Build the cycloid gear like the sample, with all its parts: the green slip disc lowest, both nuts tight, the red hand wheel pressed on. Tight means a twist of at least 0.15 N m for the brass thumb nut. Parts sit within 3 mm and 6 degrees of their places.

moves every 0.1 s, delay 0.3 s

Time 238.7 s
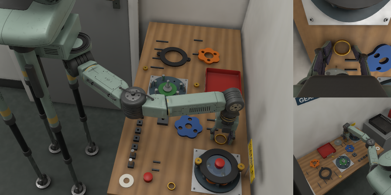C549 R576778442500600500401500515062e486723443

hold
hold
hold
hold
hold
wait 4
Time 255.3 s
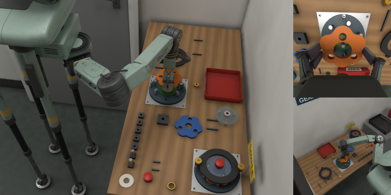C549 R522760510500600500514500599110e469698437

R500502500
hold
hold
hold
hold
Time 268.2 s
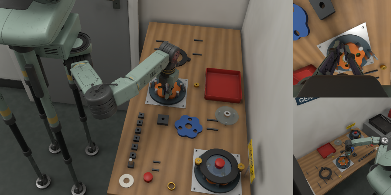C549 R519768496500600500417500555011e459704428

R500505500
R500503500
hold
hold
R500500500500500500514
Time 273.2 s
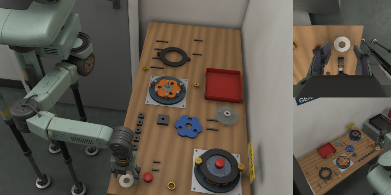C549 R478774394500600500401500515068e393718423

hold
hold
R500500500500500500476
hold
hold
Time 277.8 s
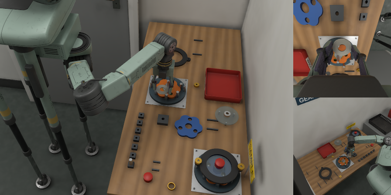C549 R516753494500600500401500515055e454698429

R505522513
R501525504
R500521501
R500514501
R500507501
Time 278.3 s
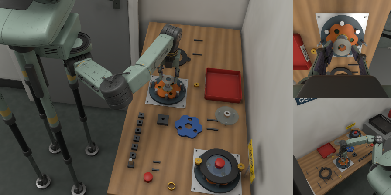C549 R522760512500600500401500515055e472702437

hold
hold
hold
hold
hold
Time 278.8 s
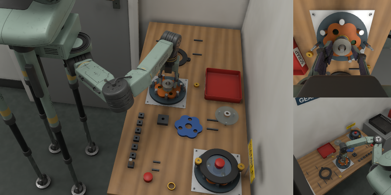C549 R522766512500600500401500515055e473705436

hold
R500502500
R500504501
R500505501
R500506500
R500507500
R500508500
R500507500
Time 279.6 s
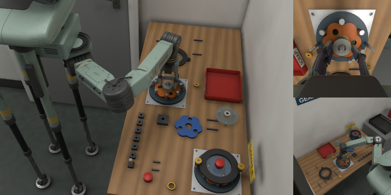C549 R522768512500600500401500515055e473705436

R500504500
hold
hold
R500501500500500500515
R500501500500500500508
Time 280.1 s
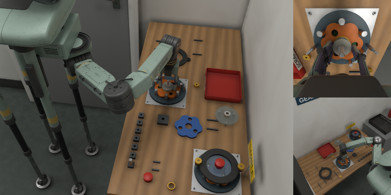C549 R522771512500600500401500515055e474707436

R500500500
hold
hold
hold
R500490500
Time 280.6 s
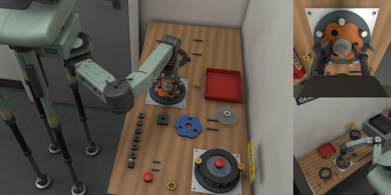C549 R522771512500600500401500515063e474707436

R500479500
R500466498
R500458492500500500478
R500466475
R500480457
R499493447
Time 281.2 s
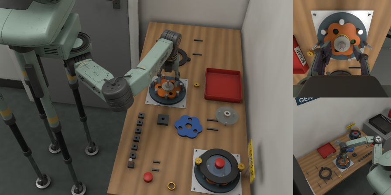C549 R522762512500600500401500515063e472703436

R499499445
R499500446
R499500444
R499501445
R499501443
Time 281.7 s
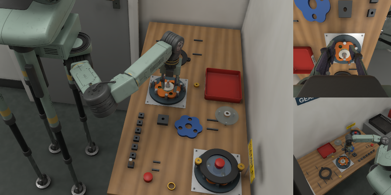C549 R522752490500600501401500515041e457703428

R499500444
R499500445e478496497
R499501446e479488500
R499500446
R499499444
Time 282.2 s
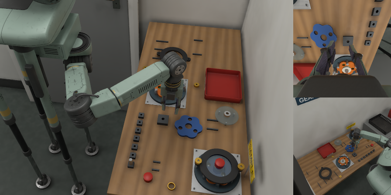C549 R522752456500600501401500515041e439708421

R499500444
R499500445
R500500446
R500500445
R499501445
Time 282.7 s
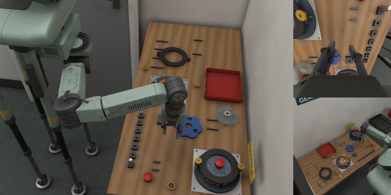C549 R521752425500600501401500515041e433708420

R500503448
R500506454
R500515466
R501524479
R501530491
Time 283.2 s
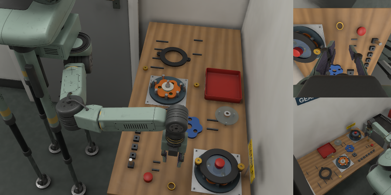C549 R521753399500600501401500515041e436710420

R501531497
R501524500
R501516501
R500508500
R500503500
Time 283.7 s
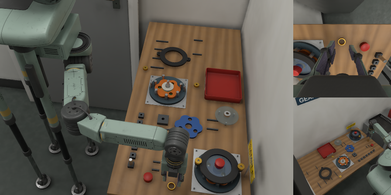C549 R521766388500600501401500515041e438716419

hold
hold
hold
hold
hold
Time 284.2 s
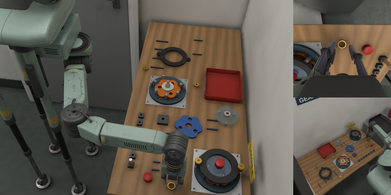C549 R521770388500600500401500515041e437719419

R500506500
R500511500
R500514500
R500513500
R500510500
R500508500
R500505500
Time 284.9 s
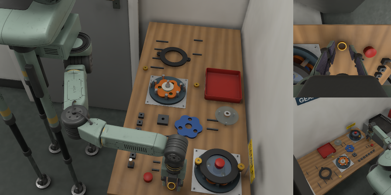C549 R521776388500600500401500515041e437721419

R500503500
hold
R500500500500500500476
hold
hold
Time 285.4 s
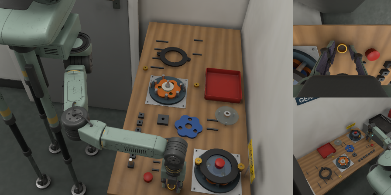C549 R521778388500600500401500515041e436723418

hold
hold
hold
hold
hold
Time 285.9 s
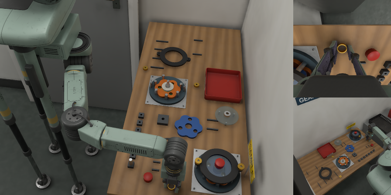C549 R521778388500600500401500515029e436723418

R500495500
R500487500
R500483501
R500484501
R500488500
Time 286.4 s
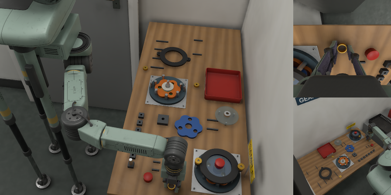C549 R521777388500600500401500515028e436722418

hold
hold
hold
hold
R500491500
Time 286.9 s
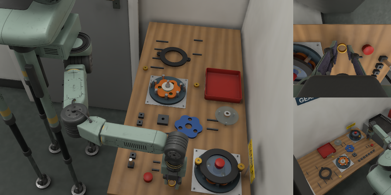C549 R521771388500600500401500515028e437719419

R500480500
R501466503
R500460509
R500468526
R501483542
R501493552
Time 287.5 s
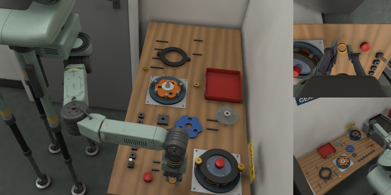C549 R522760389500600500401500515028e438712420

R501498554
R501500555
R501500554
R501500555
R501501554
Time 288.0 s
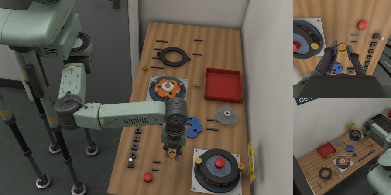C549 R522753411500600499401501515028e433709420

R501501555
R502500554
R502500555
R501501554
R501500555
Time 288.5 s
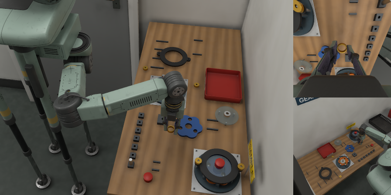C549 R522753440500600499401500515028e434706421

R501500555
R501500554
R501500553
R501500554
R501500552
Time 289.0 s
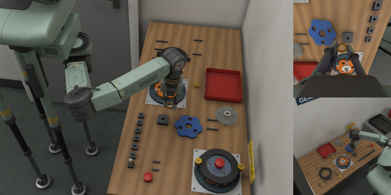C549 R522753470500600500401500515028e444702424

R501500552
R501502549e538508516
R501508538e533517511
R501517526
R500523514
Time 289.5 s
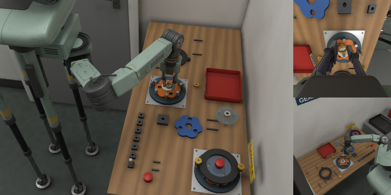C549 R522753499500600500401500515028e461697433

R500525504
R500521500
R500513501
R500506501
hold
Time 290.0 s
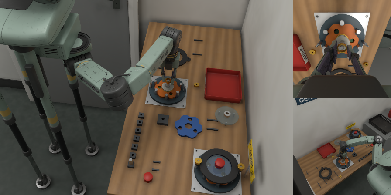C549 R522762512500600500401500515028e472703436

hold
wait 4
R501501501
R501503501
R500504501
R500504501
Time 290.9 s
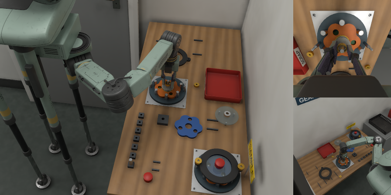C549 R522766512500600500401500515028e473705436

R500505500
R500506500
R500505500
R500503500
hold
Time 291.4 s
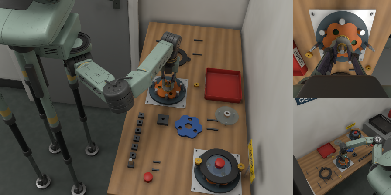C549 R522768512500600500401500515028e473706436

R500501500
hold
hold
R500500500499500500514
R500500500499500500508
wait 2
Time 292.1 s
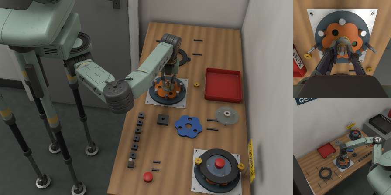C549 R522770512500600500401500515028e473707436

hold
hold
R500494500
R500486500
R500478500
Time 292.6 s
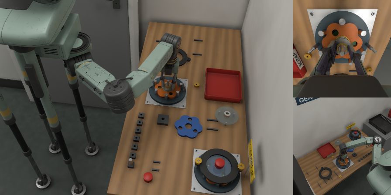C549 R522770512500600499401500515036e474706436

R500473500
R500474500
R500478500
R500483500
R500488500500497501500
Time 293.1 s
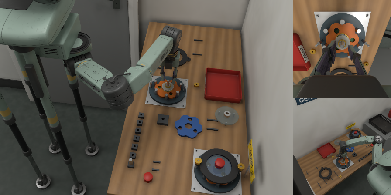C549 R522759512500600499401500515036e473702437

R500495500500478500500
R500499500500458500500
R500500500500449500500
R501500499500451501540
R503501491500466501540
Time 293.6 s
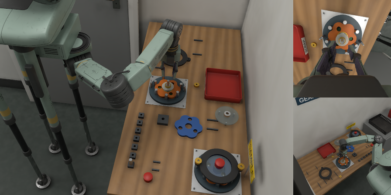C549 R522752512500600500400500492036e472701438

R507501481500483500540e489498493
R512500469500488500540e481491490
R516499458500485500540e481501488
R518500453500483500540e482508487
R519501451500482500540e481498490
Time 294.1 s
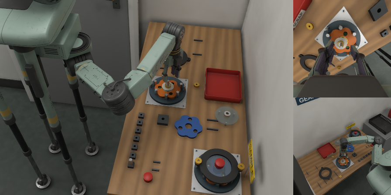C549 R525753506500600500425500433054e473708435

R519500449499482499540e484496493
R519499449499482499536e488504493
R519501450500482500500e492505495
R518503454500483500500e492495498
R515509461499485499500e493496498
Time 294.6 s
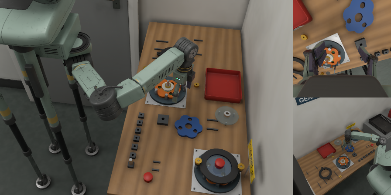C549 R536752477500600500454500411102e462709429

R511517472499489499500
R507526484499494499500
R503531494
R500531499
R500529500
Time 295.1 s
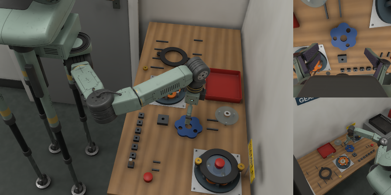C549 R543758459500600501476501403120e460709427

R500524501
R500516501500500500500
R500508500
hold
hold
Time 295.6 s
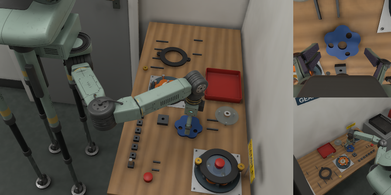C549 R543773459500600500476500403120e459717426

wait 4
R500508500
R500516500
R500517500
R500513500
R500507500
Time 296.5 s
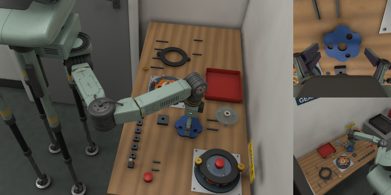C549 R544776459500600500476500403120e459719425

hold
R499501500
R499501500500500500479
R500500500
hold
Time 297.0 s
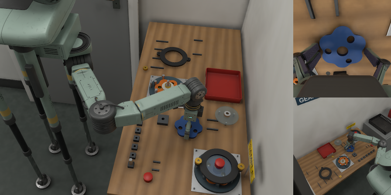C549 R544782459500600500476500403120e460722425

hold
hold
hold
hold
hold
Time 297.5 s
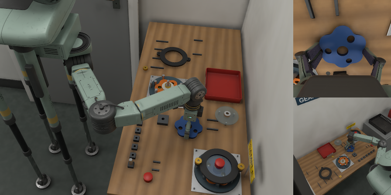C549 R543782459500600500476500403111e459722425

R500499500
R500492500
R500484500
R500482500
R500484500
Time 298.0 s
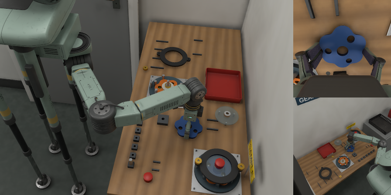C549 R543782459500600500476500403110e459722425

R500491500
hold
hold
R500491500
R500479501
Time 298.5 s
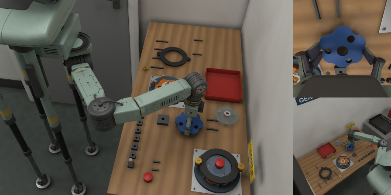C549 R543774459500600500476500403110e459718425

R499466503500501500500
R496460509500502500500
R491468524500505500500
R485482540500509501500
R482493548500511501500
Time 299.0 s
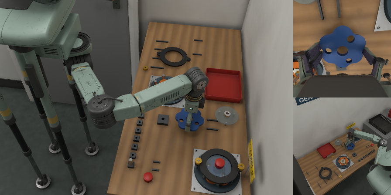C549 R543766459500600500476500403110e459714426

R482497551500511500500
R482499550500511500500
R481500550501511501500
R481500550501511501500
R482501549501511500500
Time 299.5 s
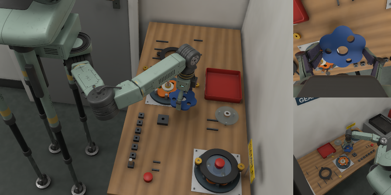C549 R535756480501600499460499408110e461706429

R483503545501510500500
R487507537501508500500
R492517523501505500500
R496525510
R499522502501501500500
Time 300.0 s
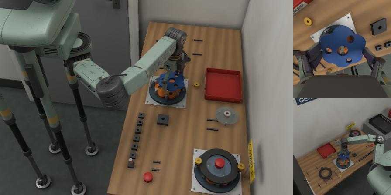C549 R525757506500600499442499419110e469700436

R500516501
R500507500500500500500
R500502500
hold
hold
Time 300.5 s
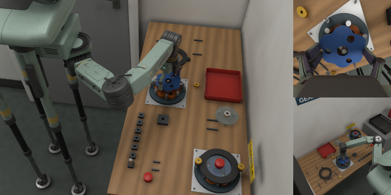C549 R523767513500600500438500422110e473703437

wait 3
R500501500
R500503500
R500505500
R500505500
R500505500
R500505500
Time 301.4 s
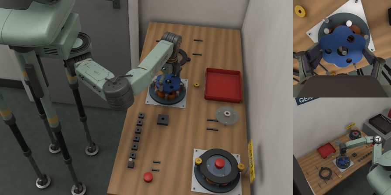C549 R523769513500600500438500422110e473704437

R500506500
R499507500
R500505500
R500503500
R500501500
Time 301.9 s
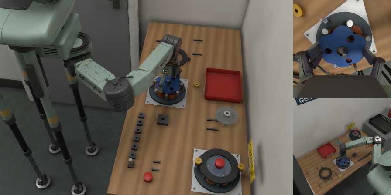C549 R523772513500600500438500422110e474705437

hold
hold
R500501500500500500514
R500501500500500500508
hold
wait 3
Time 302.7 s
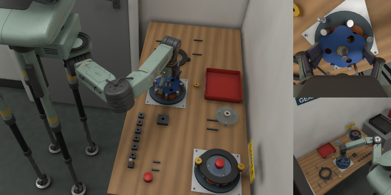C549 R522773513500600500438500422110e474706437

hold
hold
R500490500
R500479500
R500466499
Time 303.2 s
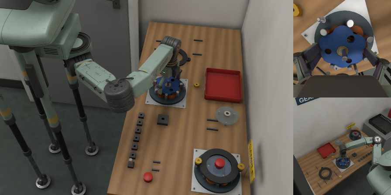C549 R522773513500600500438500422118e474706437

R498459495500501500460
R493463482500505500460
R486474467500510500460
R482487456500513500460e455493480
R480496451500515501460e452499480
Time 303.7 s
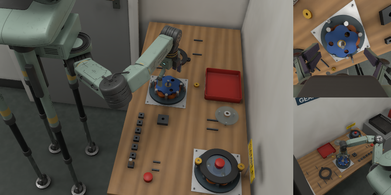C549 R522758511501600500437501422118e471700437

R479500449500515501460e450504481
R480501451500514501460
R480501451499515501460
R479500450499515500460
R480500451500514500460
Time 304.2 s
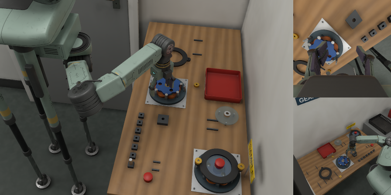C549 R512752486501600501419501441078e447698426

R479500449500515501500
R480500449499515501500
R479500450499515501500
R479500450500515500500
R480500449500515500500e467501506
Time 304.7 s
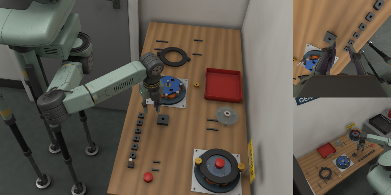C549 R500752456500600500405501468028e417704421

R480500450499515501500e472500506
R480500451499515501500e476504505
R480501452499514500500e480504505
R482502455499513500500
R485508464499511500500
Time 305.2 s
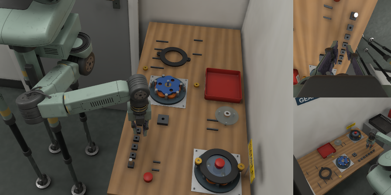C549 R490752431500600501400500494024e402705423

R490515474499508500500
R496517487
R498514495500501500500
R499508500
hold
